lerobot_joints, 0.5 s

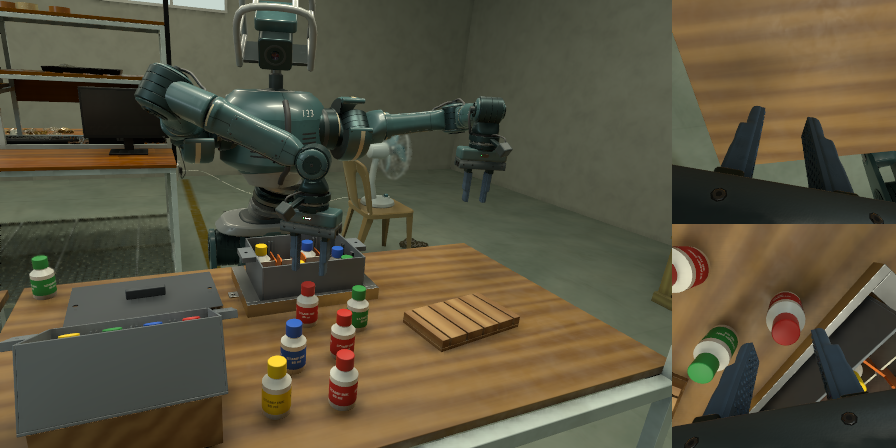R joints 111 14 -120 88 -68 68 -76, 481 -45 129, 1 -1 -100, -65 -76 0, 46. L joints 131 79 -120 107 -79 98 6, 387 413 224, -1 0 -100, -35 -94 0, 33. Torso joints 409. Base. Camera 1243 -318 492, -87 37 -32, 37 93 6
{"right_j1.pos": 110.7, "right_j2.pos": 14.2, "right_j3.pos": -119.7, "right_j4.pos": 87.8, "right_j5.pos": -68.1, "right_j6.pos": 68.0, "right_j7.pos": -75.7, "right_grip.pos": 42, "left_j1.pos": 131.1, "left_j2.pos": 78.6, "left_j3.pos": -120.0, "left_j4.pos": 106.8, "left_j5.pos": -79.4, "left_j6.pos": 98.2, "left_j7.pos": 6.5, "left_grip.pos": 30, "t1.pos": 409.2, "forward.pos": 0.0, "left.pos": 0.0, "turn_left.pos": 0.0}

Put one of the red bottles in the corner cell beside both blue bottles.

{"right_j1.pos": 107.3, "right_j2.pos": 12.7, "right_j3.pos": -122.7, "right_j4.pos": 87.3, "right_j5.pos": -70.2, "right_j6.pos": 63.7, "right_j7.pos": -74.4, "right_grip.pos": 20, "left_j1.pos": 131.2, "left_j2.pos": 78.5, "left_j3.pos": -119.9, "left_j4.pos": 106.7, "left_j5.pos": -79.4, "left_j6.pos": 98.4, "left_j7.pos": 6.6, "left_grip.pos": 30, "t1.pos": 408.3, "forward.pos": -0.2, "left.pos": -0.1, "turn_left.pos": 0.0}
